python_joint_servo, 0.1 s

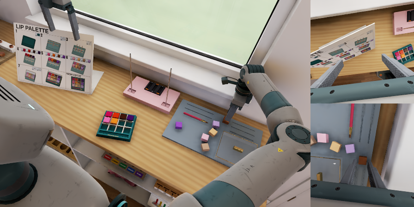R joints 91 35 -100 64 -85 82 -60, 752 -328 62, 0 0 -100, 100 -2 0, 35. L joints 117 57 -97 85 -77 106 -151, 604 457 318, 0 0 -100, 0 -100 0, 128. Torso joints 650. Base. Camera 42 -243 813, 60 26 -76, 45 -89 6
right.servo_j([1.587, 0.614, -1.737, 1.120, -1.491, 1.431, -1.054])
right.gripper.move(0.035)
left.servo_j([2.034, 1.004, -1.694, 1.489, -1.344, 1.855, -2.638])
left.gripper.move(0.128)
torso.move(0.650)
base.move(0.000, 0.000, 0.000)

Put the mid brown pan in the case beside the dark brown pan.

left.servo_j([2.034, 1.003, -1.694, 1.488, -1.344, 1.855, -2.638])
